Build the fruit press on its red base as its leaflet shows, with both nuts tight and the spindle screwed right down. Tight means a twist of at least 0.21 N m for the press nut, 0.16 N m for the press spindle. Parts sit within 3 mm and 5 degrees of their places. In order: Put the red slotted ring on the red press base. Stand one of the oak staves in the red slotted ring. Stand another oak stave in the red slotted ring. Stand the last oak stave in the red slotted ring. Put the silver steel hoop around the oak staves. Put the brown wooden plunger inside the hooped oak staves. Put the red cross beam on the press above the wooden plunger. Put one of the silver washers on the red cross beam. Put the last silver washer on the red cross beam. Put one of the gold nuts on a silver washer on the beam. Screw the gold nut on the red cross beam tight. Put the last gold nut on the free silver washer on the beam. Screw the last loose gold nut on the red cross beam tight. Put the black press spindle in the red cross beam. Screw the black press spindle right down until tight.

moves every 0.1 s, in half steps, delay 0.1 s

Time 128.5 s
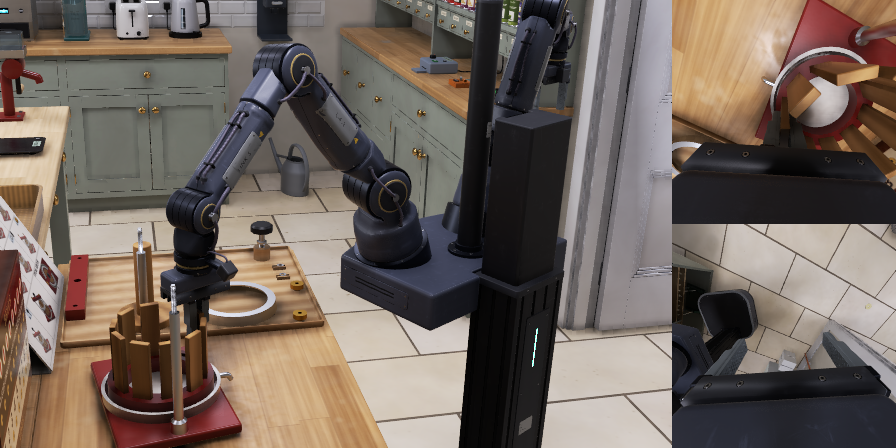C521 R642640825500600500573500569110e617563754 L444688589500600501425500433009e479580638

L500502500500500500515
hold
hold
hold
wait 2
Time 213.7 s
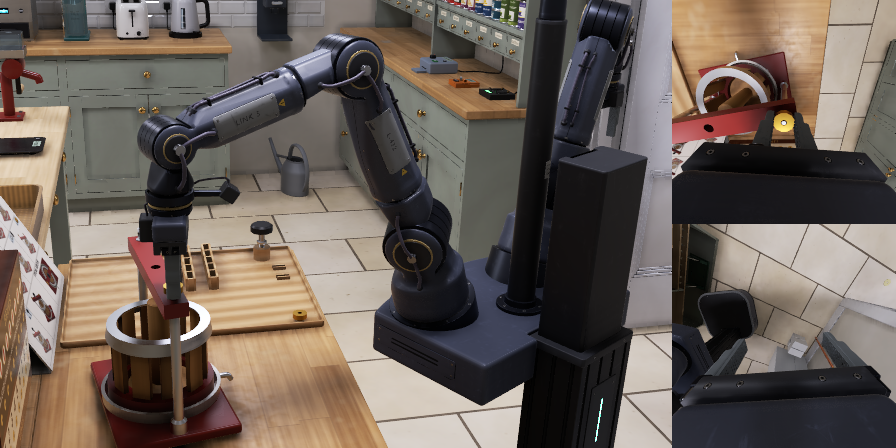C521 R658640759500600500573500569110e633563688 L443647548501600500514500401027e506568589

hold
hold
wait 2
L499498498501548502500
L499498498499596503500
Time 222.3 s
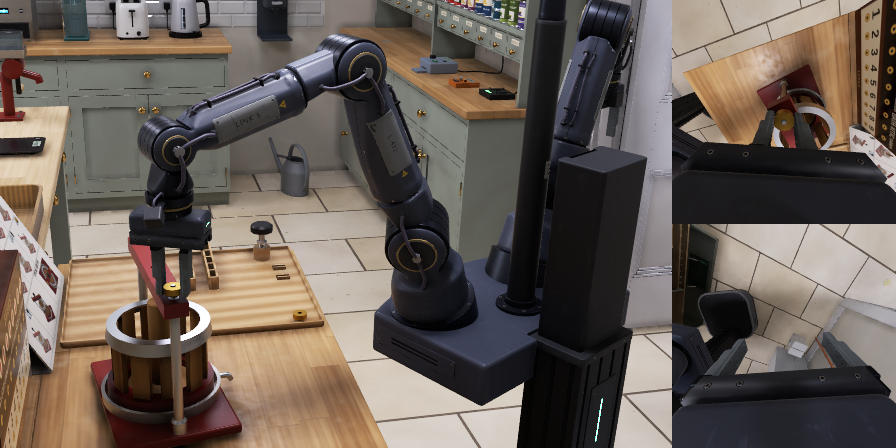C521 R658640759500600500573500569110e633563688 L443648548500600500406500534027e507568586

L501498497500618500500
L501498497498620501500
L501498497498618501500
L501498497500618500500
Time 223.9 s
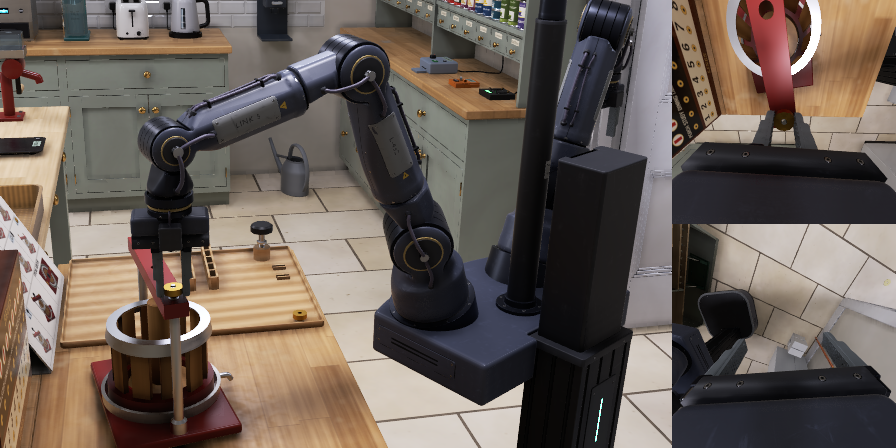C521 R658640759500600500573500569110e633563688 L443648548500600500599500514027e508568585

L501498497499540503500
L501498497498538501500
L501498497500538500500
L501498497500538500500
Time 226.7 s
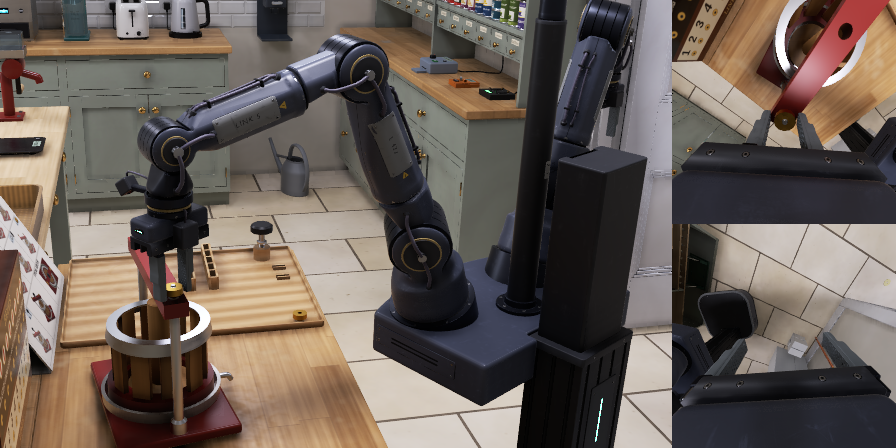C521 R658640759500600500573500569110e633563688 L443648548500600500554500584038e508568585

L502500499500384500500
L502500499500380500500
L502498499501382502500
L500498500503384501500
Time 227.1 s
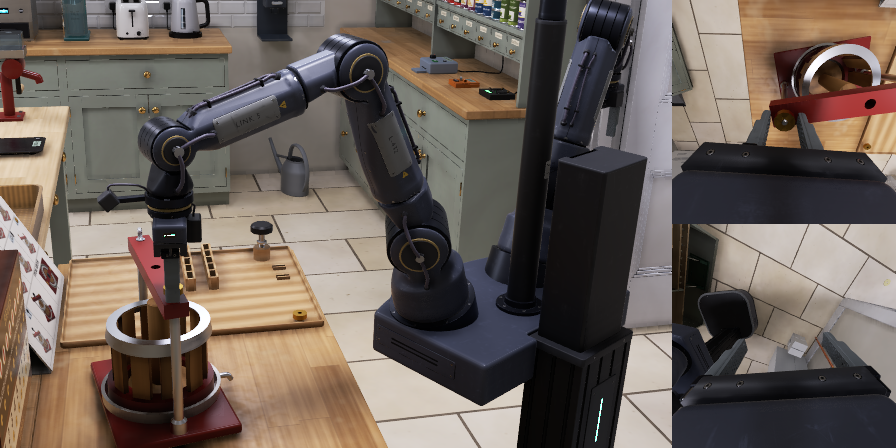C521 R658640759500600500573500569110e633563688 L443648548500600500472500596038e508568586

L500500500502384499500
L500500500500382500500
L502500499500384500500
L502498499500382500500
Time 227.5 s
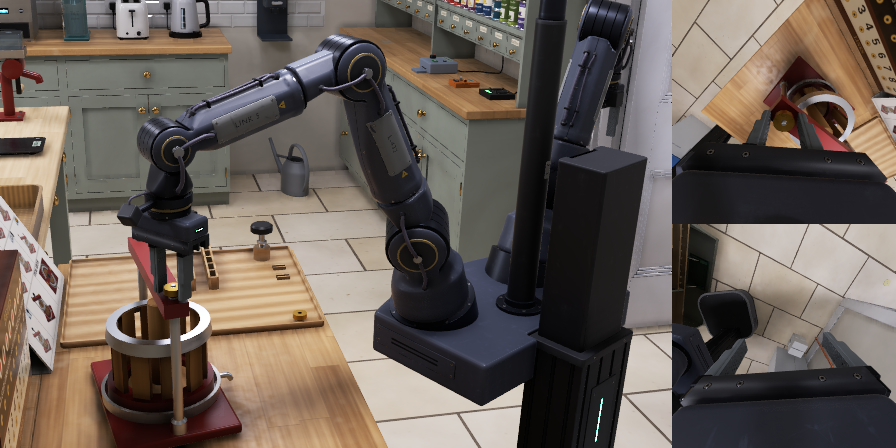C521 R658640759500600500573500569110e633563688 L443648548500600500410500544038e507568587

L502498499500382500500
L502500499500384500500
L503500501501384502500
L500500500501384502500
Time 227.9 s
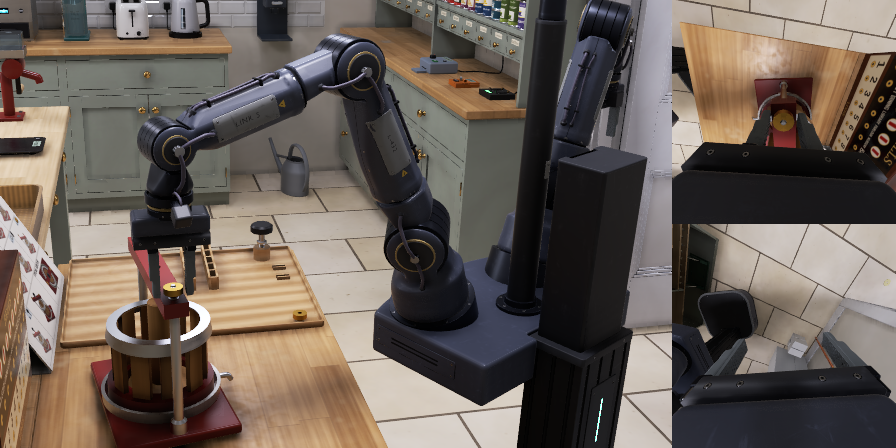C521 R658640759500600500573500569110e633563688 L443648548500600500408500461038e507568588

L500498500500384500500
L500500500502384499500
L500500500500390500500
L502498499500428500500
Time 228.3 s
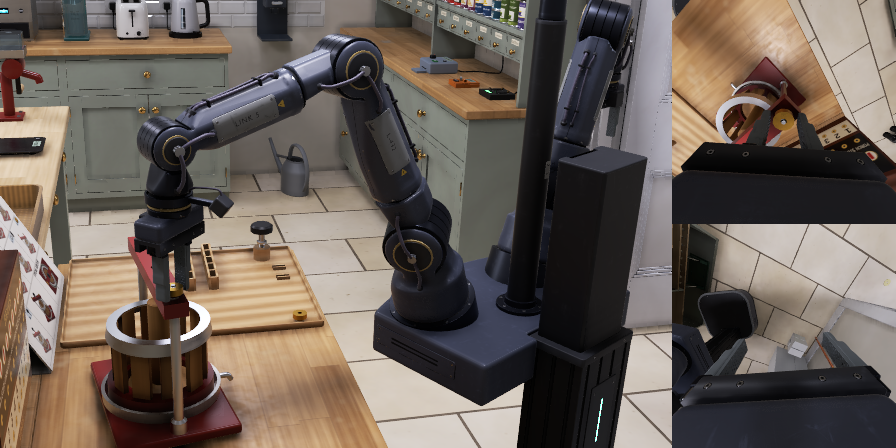C521 R658640759500600500573500569110e633563688 L443648548500600500467500406038e506568589

L502498499
hold
hold
L502500499500500500462
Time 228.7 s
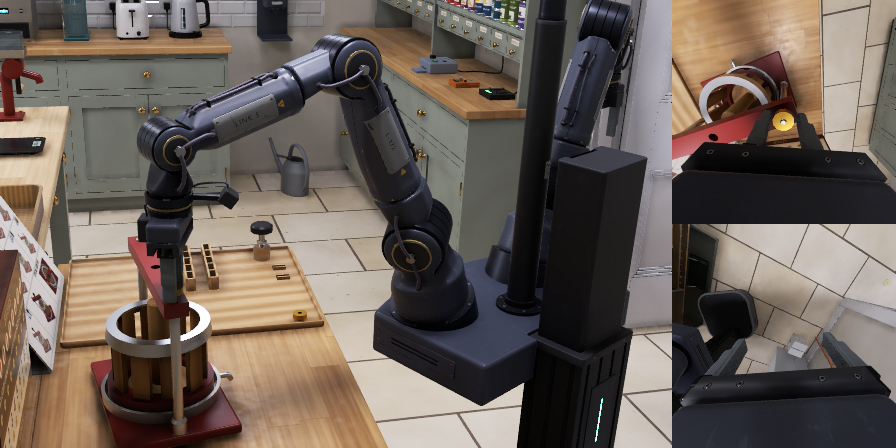C521 R658640759500600500573500569110e633563688 L443648548500600500498500400038e505568589

hold
hold
hold
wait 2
L499498498500526500500
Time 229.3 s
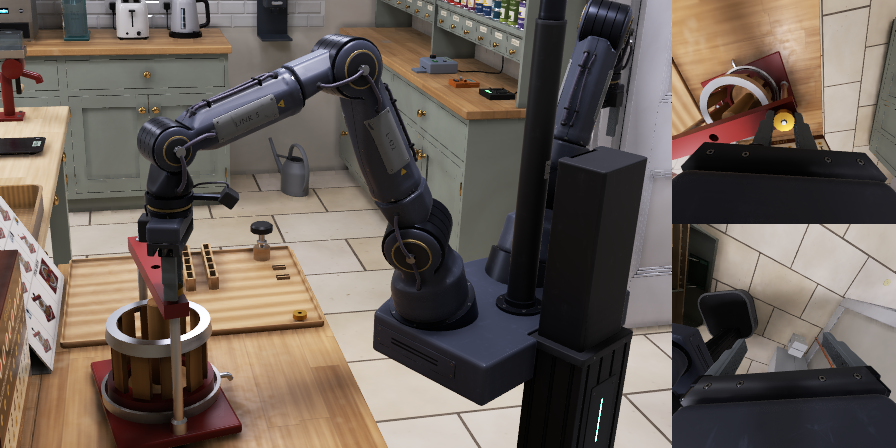C521 R658640759500600500573500569110e633563688 L443648548500600500498500400027e505568589

L499498498498570501500
L499498498499604503500
L501498497500616500500
L501498497500616500500
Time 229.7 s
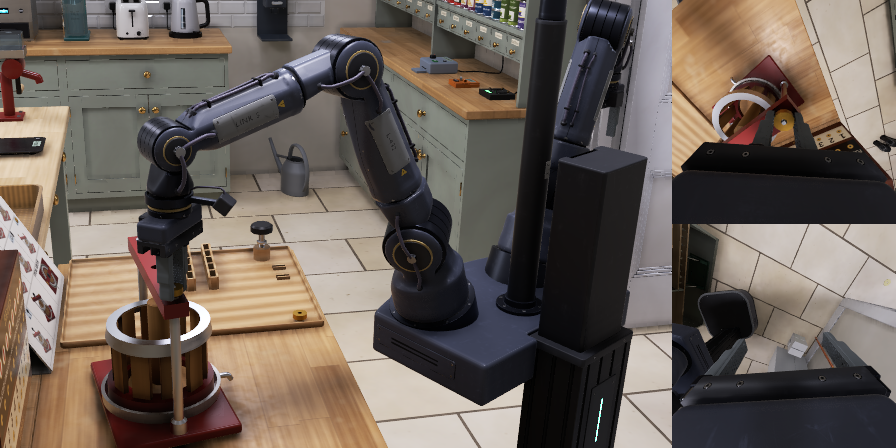C521 R658640759500600500573500569110e633563688 L443648548500600500448500415027e506568588

L501498497501616502500
L499498498498616501500
L499498498498618501500
L499498498500618500500
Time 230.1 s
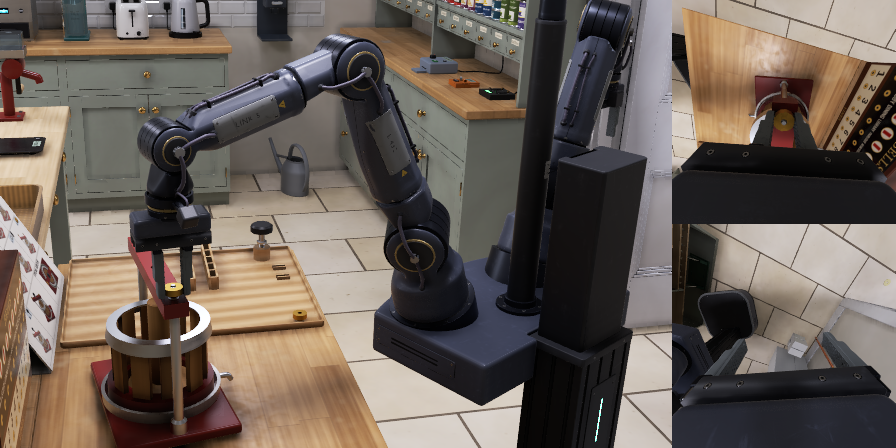C521 R658640759500600500573500569110e633563688 L443648548500600500404500472027e507568587

L501500497500618500500
L501500497501618502500
L501500497500616500500
L501500497500616500500
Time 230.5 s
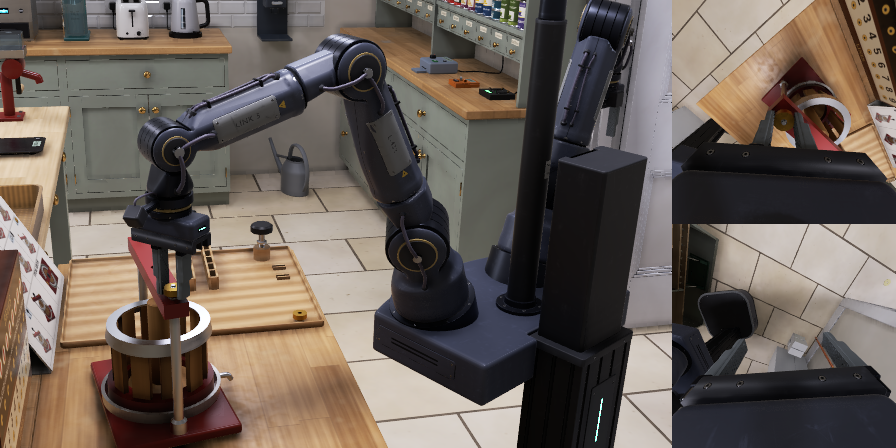C521 R658640759500600500573500569110e633563688 L443648548500600500416500554027e507568587

L501500497500618500500
L501500497500616500500
L501500497501616502500
L501500497501616502500
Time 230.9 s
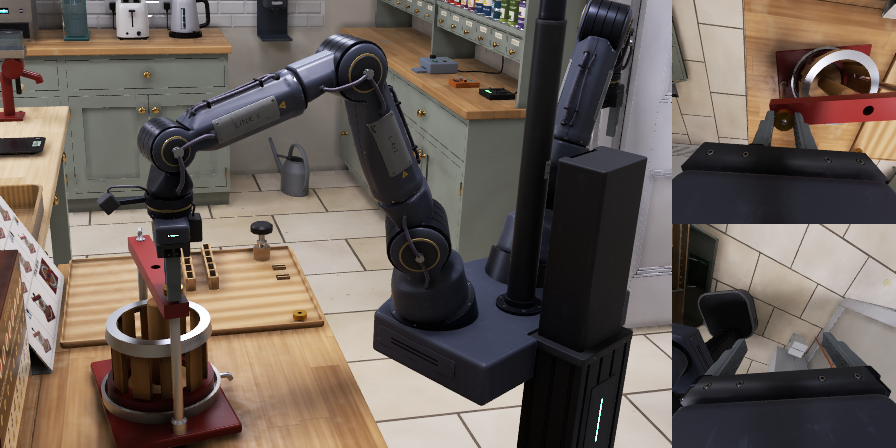C521 R658640759500600500573500569110e633563688 L443648548500600500485500599027e507568586

L501500497500616500500
L501500497498618501500
L501500497498618501500
L501500497498616501500
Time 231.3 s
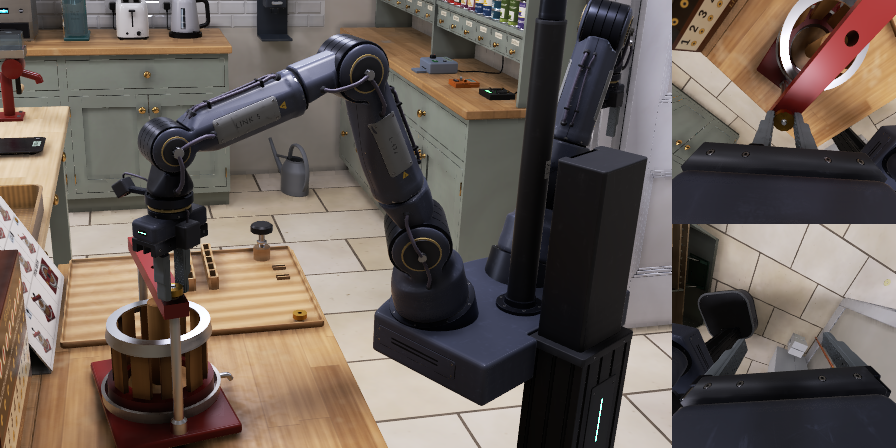C521 R658640759500600500573500569110e633563688 L443648548500600500564500577027e508568585

L501500497498616501500
L501500497498602501500
L501500497498572501500
L501500497500548500500
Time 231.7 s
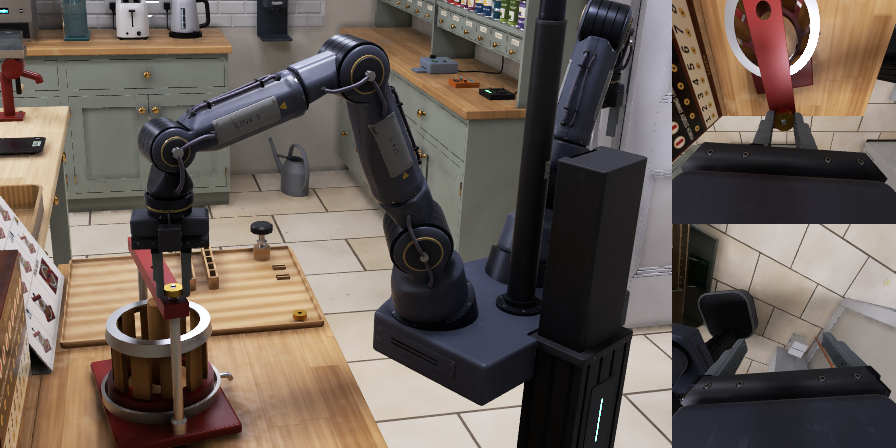C521 R658640759500600500573500569110e633563688 L443648548500600500600500508027e508568585

L501500497500540500500
L501500497501538502500
L501500497501538502500
L501500497500538500500
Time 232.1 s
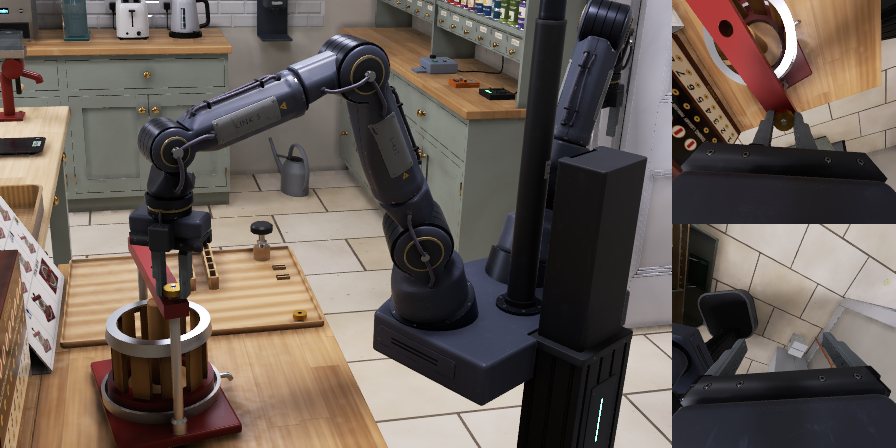C521 R658640759500600500573500569110e633563688 L443648548500600500597500476027e508568584

L501500497498538501500
L501500497499538503500
L501500497500540500500
L501500497500540500500
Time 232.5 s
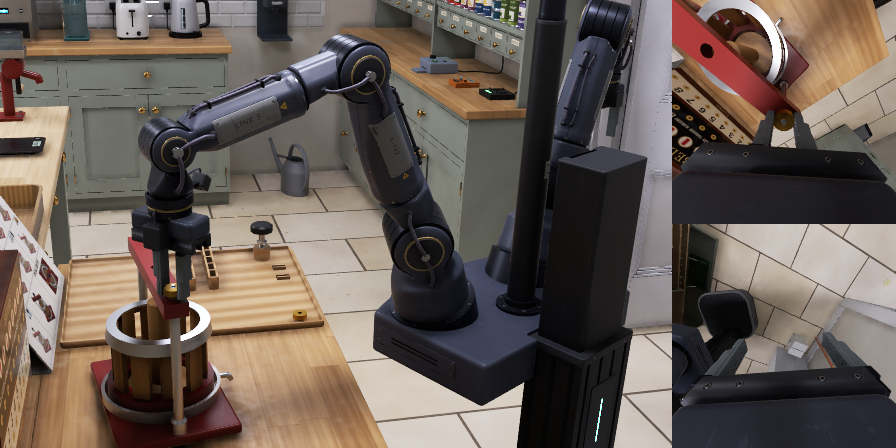C521 R658640759500600500573500569110e633563688 L443648548500600500587500450027e508568584

L501500497500538500500
L501500497500530500514
L501500497500514500511
hold
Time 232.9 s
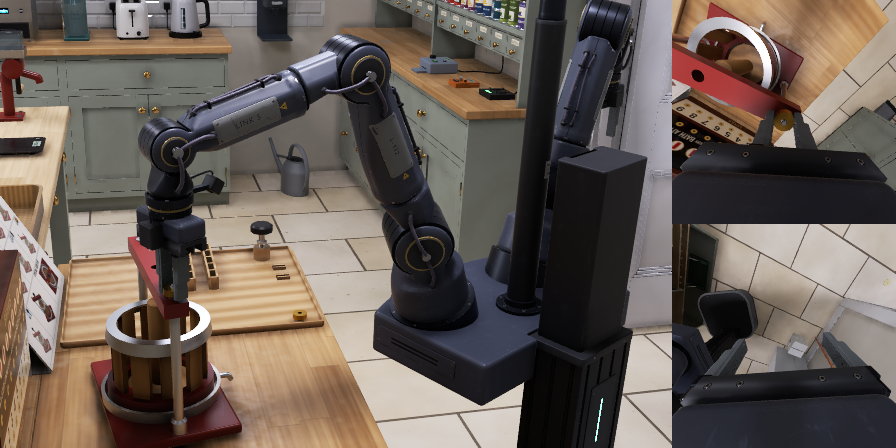C521 R658640759500600500573500569110e633563688 L443648548500600500571500429027e508568584

L501500497500500500500
hold
hold
L501498502500474500500
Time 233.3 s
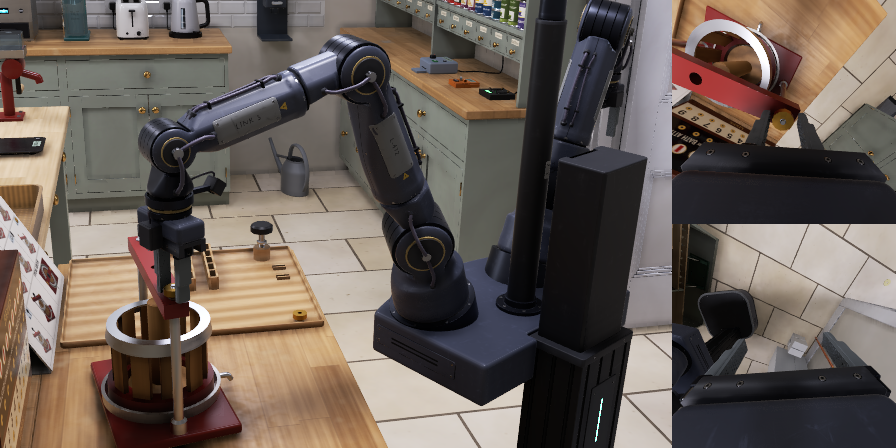C521 R658640759500600500573500569110e633563688 L443649548500600500569500428038e508568584

L501498502500430500500
L500498500501396502500
L500500500501386502500
L500500500500384500500
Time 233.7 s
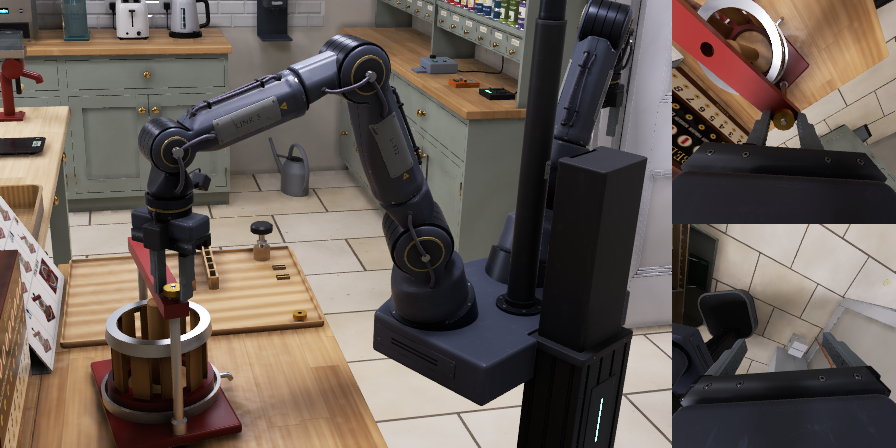C521 R658640759500600500573500569110e633563688 L443648548499600500596501474038e509568585

L500500500500384500500
L502498499500400500500
L502498499502428499500
L502498499502450499500
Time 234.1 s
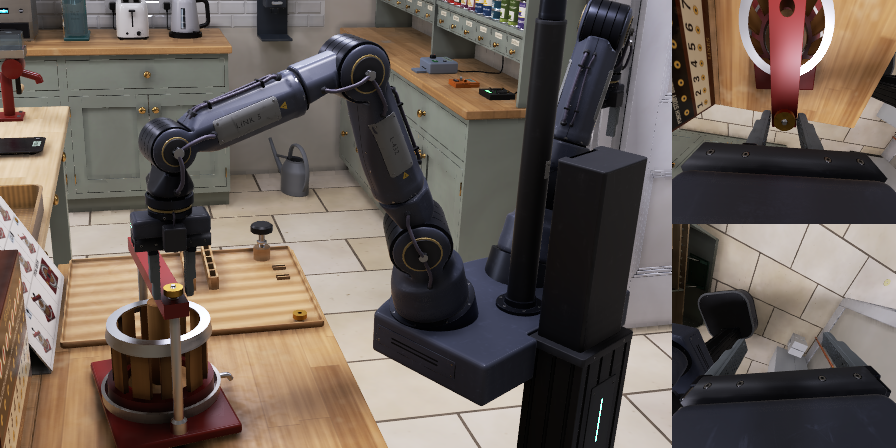C521 R658640759500600500573500569110e633563688 L443648548499600500591501541038e508568585

L500500500500460500500
L500500500500462500500
L502500499500462500500
L502500499500446500500
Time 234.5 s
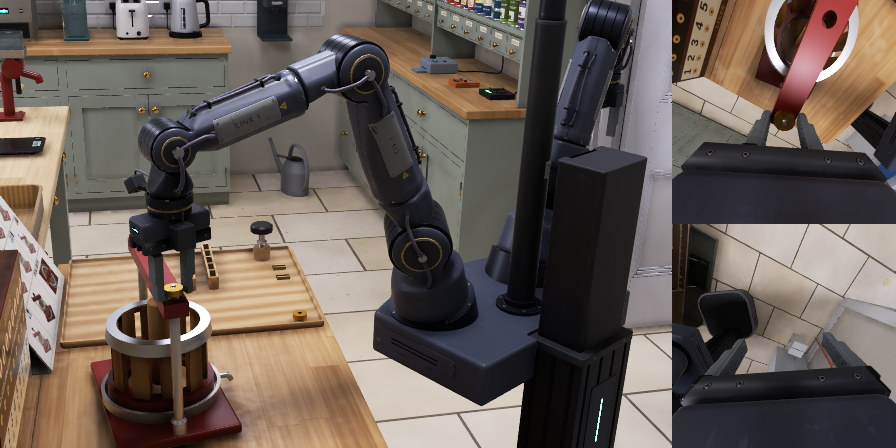C521 R658640759500600500573500569110e633563688 L443648548500600500573500568038e508568585

L502498499500414500500
L502498499500392500500
L500500500500384500500
L500500500500382500500
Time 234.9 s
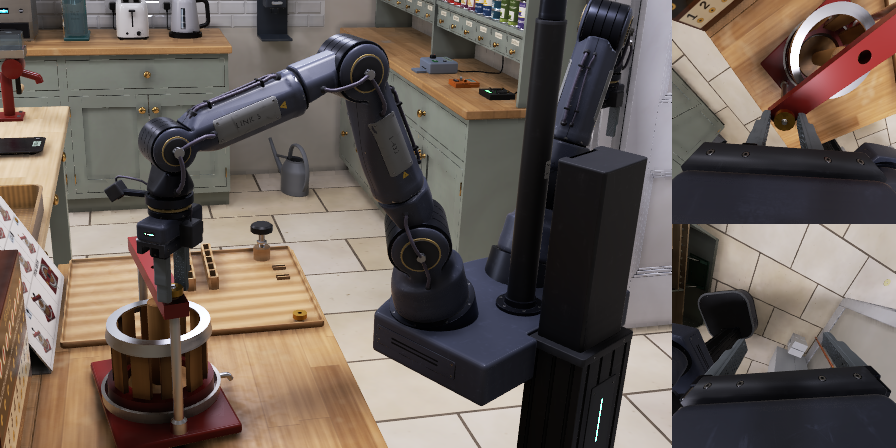C521 R658640759500600500573500569110e633563688 L443648548500600500515500599038e508568586

L500500500500384500500
L502498499501382502500
L502498499503382501500
L502498499503382501500
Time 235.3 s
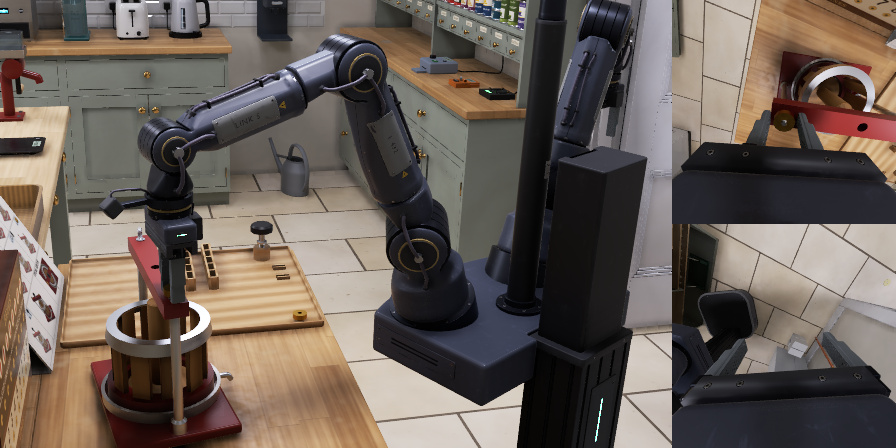C521 R658640759500600500573500569110e633563688 L443648548500600500444500583038e507568586

L500500500500382500500
L500500500500382500500
L502500499500384500500
L502500499500382500500
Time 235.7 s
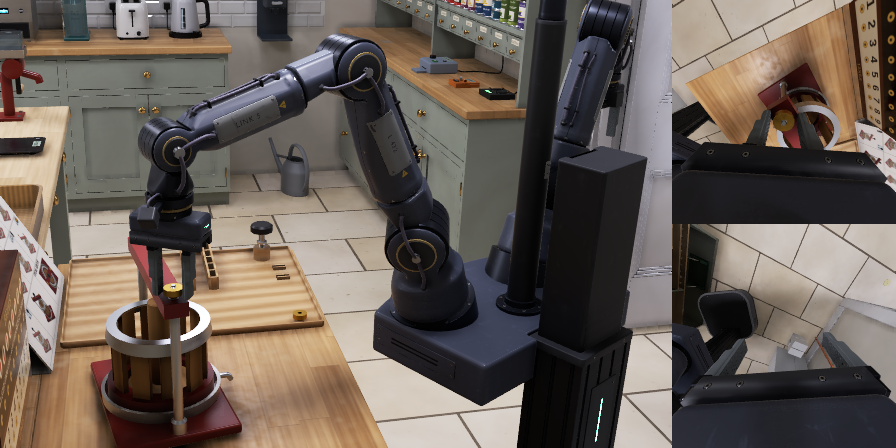C521 R658640759500600500573500569110e633563688 L443648548499600500401499513038e507568587

L500500500502382499500
L500500500503382501500
L502498499500384500500
L502498499500382500500
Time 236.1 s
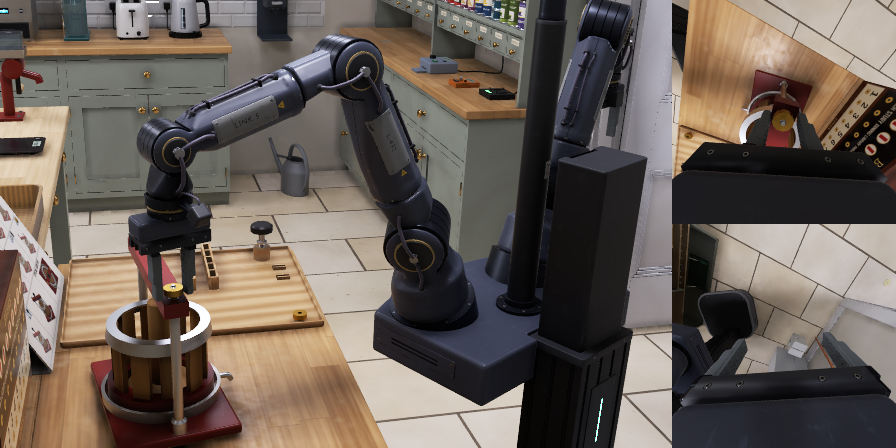C521 R658640759500600500573500569110e633563688 L443649548500600500424500435038e506568588

L502498499500382500500e502500499
L502500499500406500500
L502500499500452500500
hold
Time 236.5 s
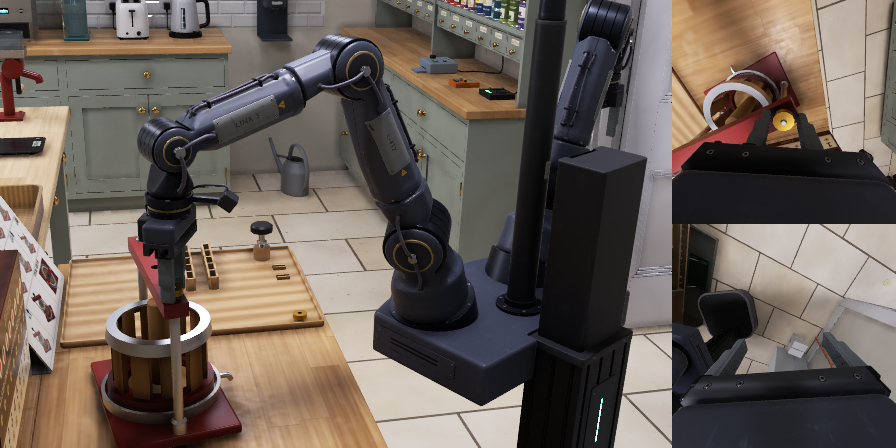C521 R658640759500600500573500569110e633563688 L443648548500600500493500400038e506568588

hold
L502498499500500500462
hold
hold
hold
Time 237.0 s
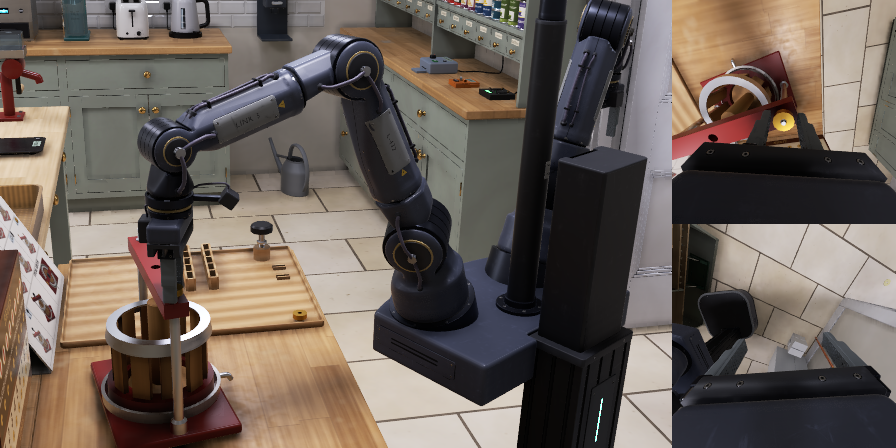C521 R658640759500600500573500569110e633563688 L443648548500600500499500400031e506568588

hold
hold
L499500498500508500500
L499500498500548500500
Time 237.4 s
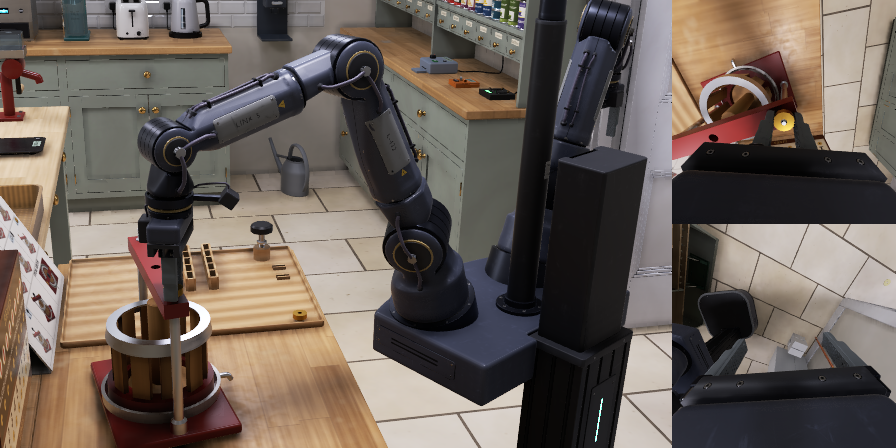C521 R658640759500600500573500569110e633563688 L443648548500600500498500400027e506568588

L499500498500590500500
L499500498498612501500
L499500498498618501500
L499500498498616501500
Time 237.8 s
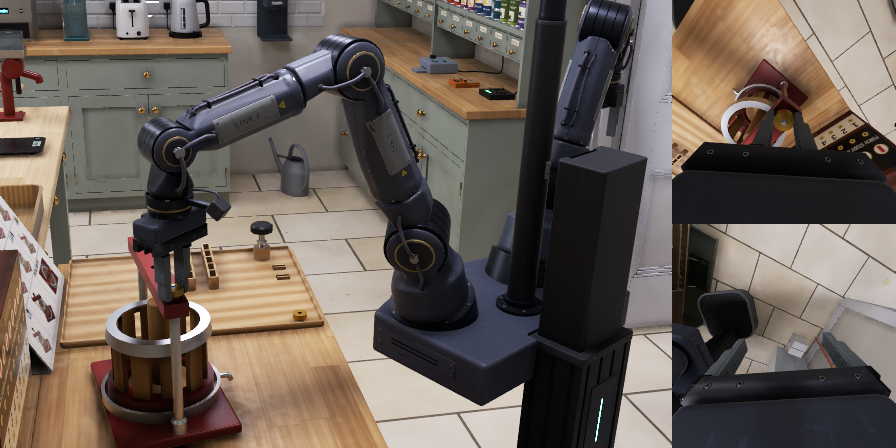C521 R658640759500600500573500569110e633563688 L443648548500600500439500421027e506568588

L499500498498616501500
L499500498500616500500
L501500497500618500500
L501500497501618502500
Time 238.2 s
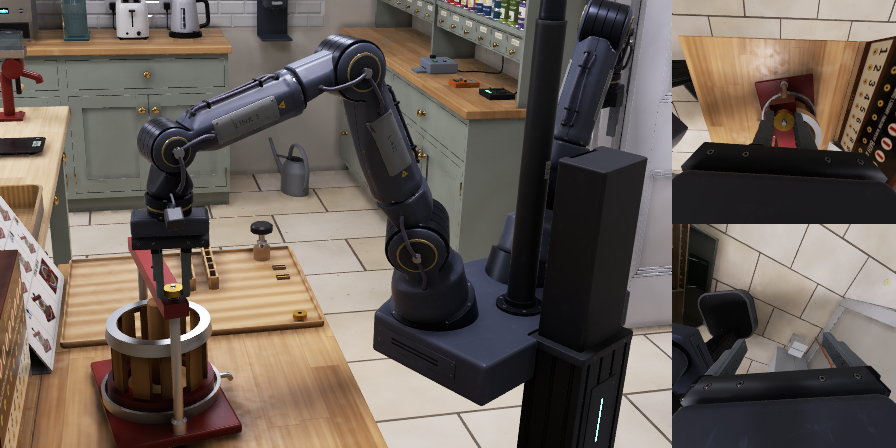C521 R658640759500600500573500569110e633563688 L443648548500600500400500493027e507568587

L501500497501618502500
L501500497498618501500
L501500497498618501500
L501500497500620500500
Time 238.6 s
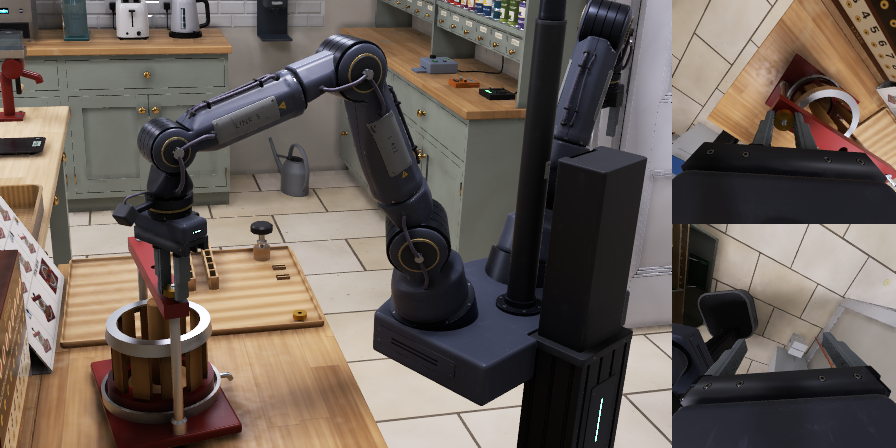C521 R658640759500600500573500569110e633563688 L443648548500600500429500570027e507568586

L501500497500616500500
L501500497500616500500
L501500497500620500500
L501500497500618500500
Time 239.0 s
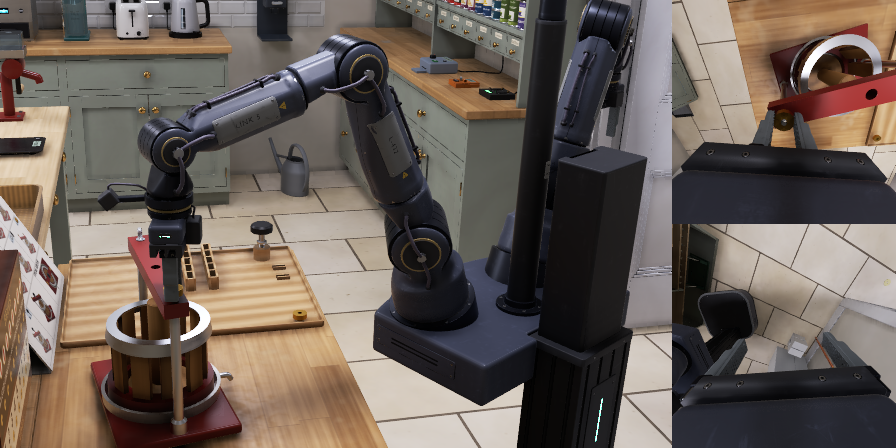C521 R658640759500600500573500569110e633563688 L443649548500600500506500600027e508568585

L501500497500616500500
L501500497500616500500
L501500497500618500500
L501500497500616500500
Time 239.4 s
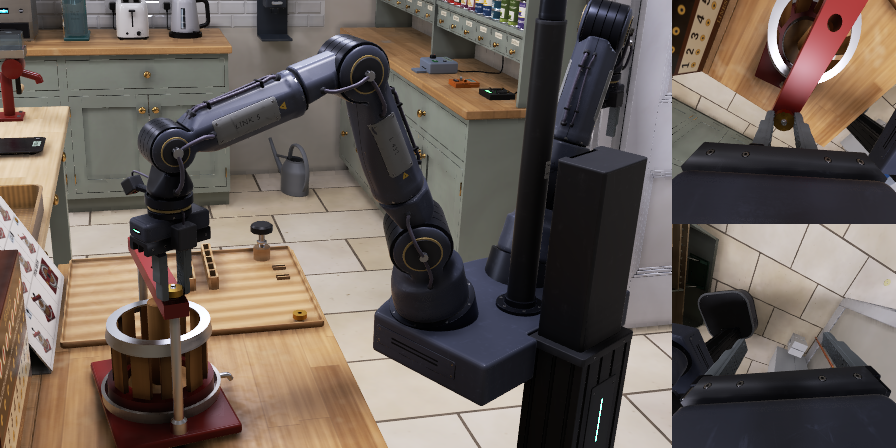C521 R658640759500600500573500569110e633563688 L443649548500600500579500562027e508568585

L501500497500616500500
L501500497500618500500
L501500497500614500500
L501500497500588500500
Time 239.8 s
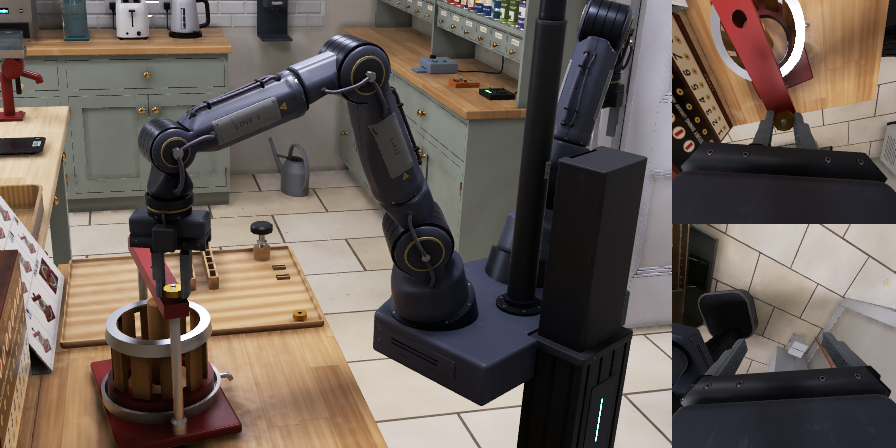C521 R658640759500600500573500569110e633563688 L443649548500600500599500483027e508568584

L501500497500556500500
L501500497501542502500
L501500497501538502500
L501500497500538500500
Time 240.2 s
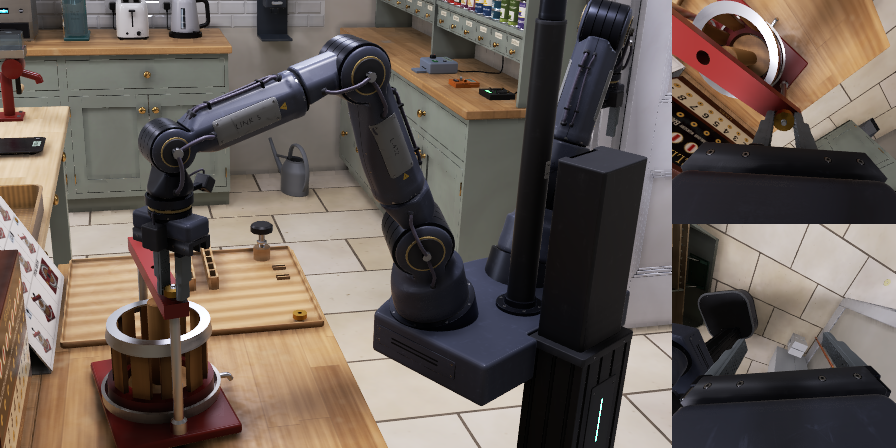C521 R658640759500600500573500569110e633563688 L443649548500600500583500444027e509568584

L501500497500536500514
L501500497500524500511
hold
hold
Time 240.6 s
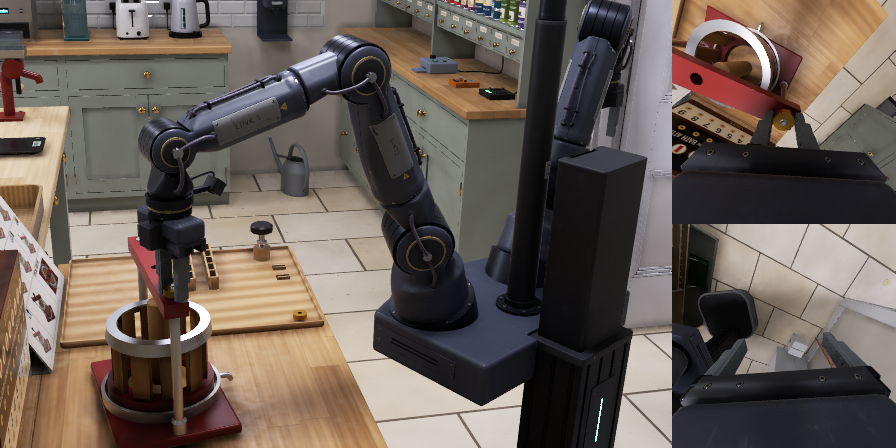C521 R658640759500600500573500569110e633563688 L443649548500600500569500428038e509568584

L500500500501492502500
L500500500501452502500
L500498500500408500500
L501498502500384500500
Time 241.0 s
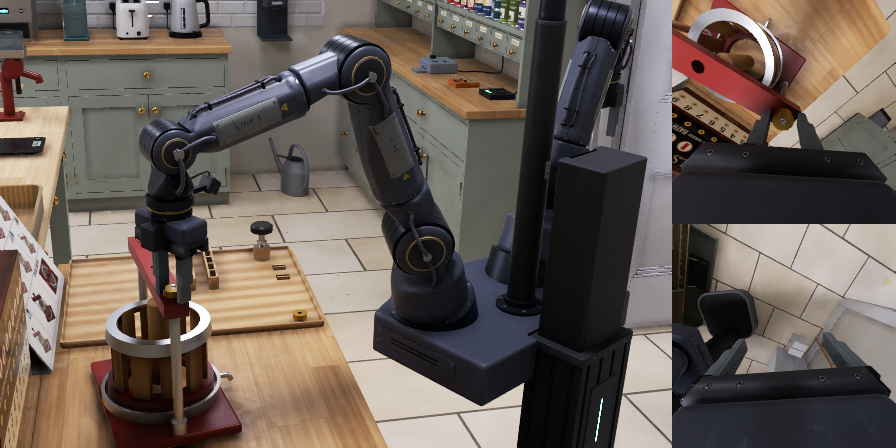C521 R658640759500600500573500569110e633563688 L443649548499600500583501445038e509568584

L500500500500380500500
L502500499500380500500
L502500499500380500500
L501498502502380499500
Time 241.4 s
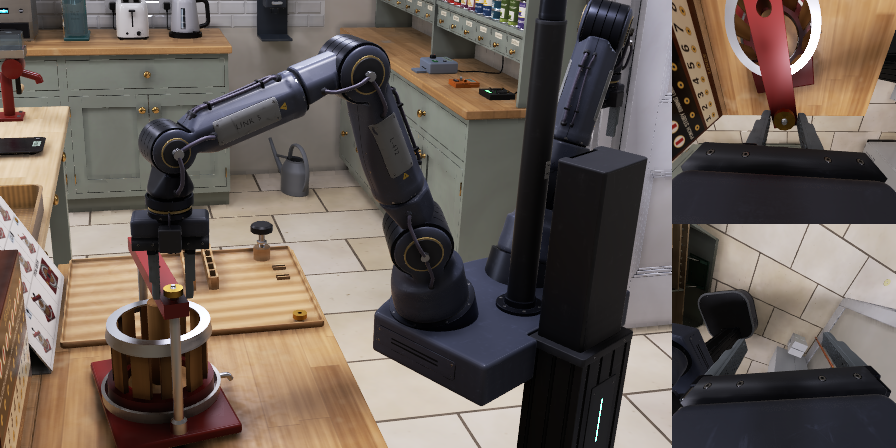C521 R658640759500600500573500569110e633563688 L443649548500600500596500527038e508568584

L500498500502382499500
L500500500500382500500
L502500499500380500500
L502498499500382500500
